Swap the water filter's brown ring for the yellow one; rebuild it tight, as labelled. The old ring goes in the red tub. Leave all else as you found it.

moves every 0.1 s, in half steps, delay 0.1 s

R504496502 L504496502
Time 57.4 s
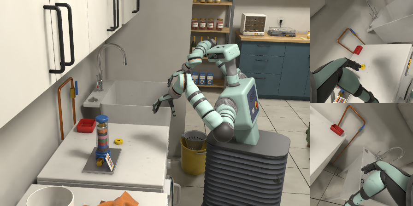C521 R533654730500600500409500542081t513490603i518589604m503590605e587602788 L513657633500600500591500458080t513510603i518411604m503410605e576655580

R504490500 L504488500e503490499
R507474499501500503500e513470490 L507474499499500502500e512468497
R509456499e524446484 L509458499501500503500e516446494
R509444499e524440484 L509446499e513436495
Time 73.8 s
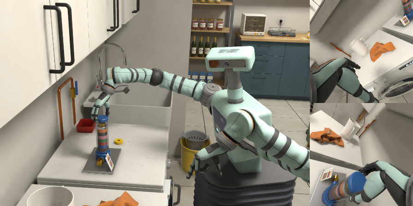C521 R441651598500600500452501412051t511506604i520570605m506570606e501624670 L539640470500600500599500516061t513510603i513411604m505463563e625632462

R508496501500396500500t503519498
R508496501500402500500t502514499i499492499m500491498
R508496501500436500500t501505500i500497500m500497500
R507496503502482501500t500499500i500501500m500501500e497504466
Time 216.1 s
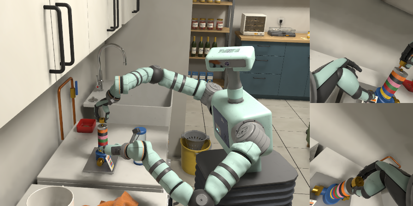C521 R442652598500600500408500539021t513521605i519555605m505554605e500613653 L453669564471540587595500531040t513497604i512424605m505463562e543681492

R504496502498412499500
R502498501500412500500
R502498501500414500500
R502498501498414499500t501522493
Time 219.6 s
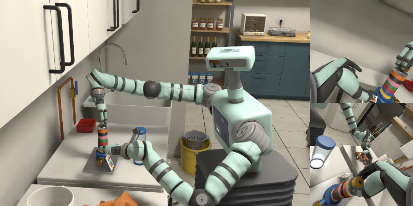C521 R443655597500600500528500404021t512521604i519554605m505554605e497632648 L453669564471540587595500531040t513497604i512424605m505463562e543681492

R502502501500522500500
R502502501500548500500
R503502503500574500500
R503502503500592500500
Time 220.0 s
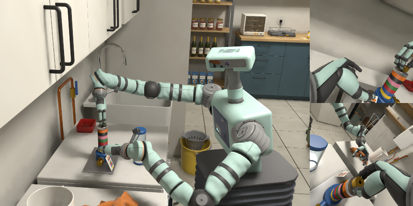C521 R442655597500600501495501400021t511521604i519554605m505554605e497635660 L453669564471540587595500531040t513497604i512424605m505463562e543681492

R501502503497600501500
R502502501497602501500
R504502502498600499500
R502502501498602499500t504522493i499489496
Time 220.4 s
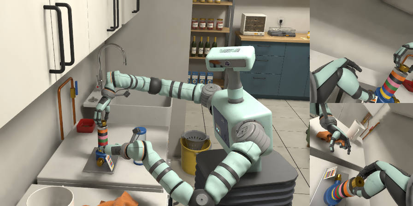C521 R442655597500600501434501425021t511521604i519554605m505554605e500634670 L453669564471540587595500531040t513497604i512424605m505463562e543681492

R502502501500602500500
R501502503500602500500
R501502503500602500500
R501502503500602500500
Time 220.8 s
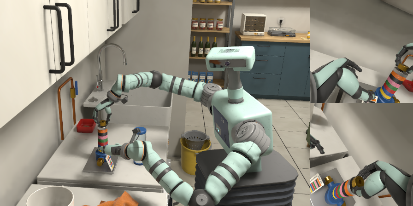C521 R442655597501600499400501491021t512521604i520554605m505554605e500624667 L453669564471540587595500531040t513497604i512424605m505463562e543681492

R500504504500602500500
R500504504502604501500
R501504503503604499500
R503502503502596501500
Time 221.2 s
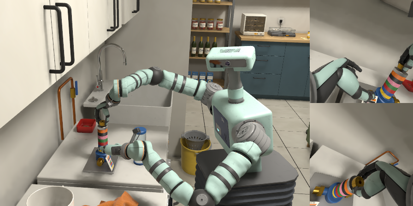C521 R442655597501600499429501571021t512520604i520554605m505554605e500613644 L453669564471540587595500531040t513497604i512424605m505463562e543681492

R503496503502558501500
R502492505502522501500
R502492505
hold
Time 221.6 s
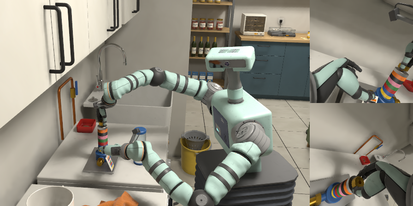C521 R442655598500600500450500587021t512520604i520554605m505554605e502611636 L453669563471540587595500531040t513497604i512424605m505463562e543681492

hold
hold
hold
hold
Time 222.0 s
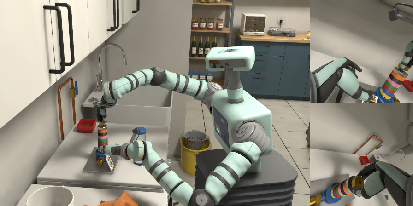C521 R442654597500600500450500587021t512520604i520554605m505554605e502611635 L453669563471540587595500531040t513497604i512424605m505463562e543681492

R501498503
hold
Rt504522493
hold
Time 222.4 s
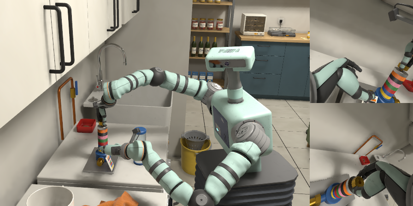C521 R442655598500600500450500587021t513520604i520554605m505554605e502611635 L453669564471540587595500531040t513497604i512424605m505463562e543681492

hold
R503494503
R503490503500496500500
R504486502500484500500
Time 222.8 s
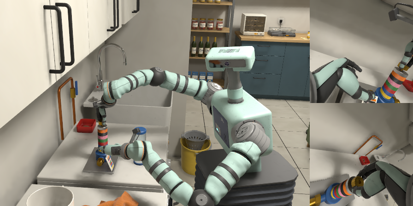C521 R442654598500600500449500586021t514520604i520554605m505554605e502611636 L453669564471540587595500531040t513497604i512424605m505463562e543681492

R504484502500468500500
R503488503500446500500
R503494503498426499500
R503494503498416499500
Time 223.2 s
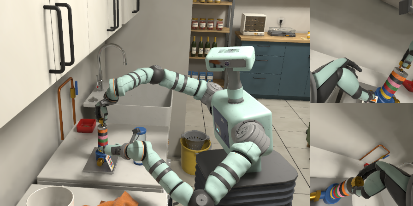C521 R442652597500600500425500566021t514520604i520554605m505554605e501611643 L453669563471540587595500531040t513497604i512424605m505463562e543681492

R503496503499412502500
R502496501499412502500
R502496501498412499500t501522493
R504498502498412499500
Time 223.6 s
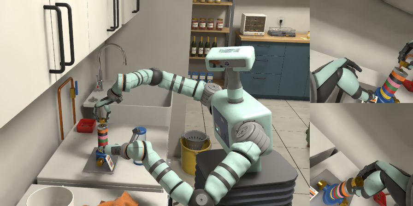C521 R442652597500600500400500506021t514520604i520554605m505554605e500618661 L453669564471540587595500531040t513497604i512424605m505463562e543681492

R504498502500414500500
R502496501500414500500
R502498501498412499500
R502498501500412500500
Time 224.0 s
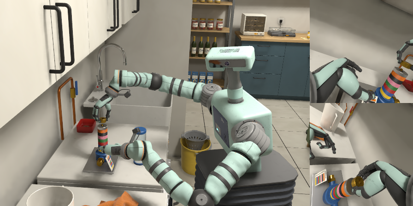C521 R442652598500600500418500443021t513520604i520554605m505554605e500628670 L453669564471541587595500531040t513497604i512424605m505463562e543681492

R502498501500412500500
R503498499500410500500
R503498499500410500500
R504498500500414500500
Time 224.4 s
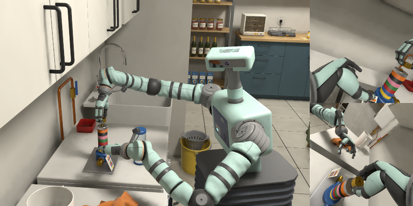C521 R442652598501600500480500402021t513520604i520554605m505554605e498634663 L453669564471541587595500531040t513497604i512424605m505463562e543681492

R505498498502422501500
R505498498501442503500
R505496498502462501500
R506496502502482501500
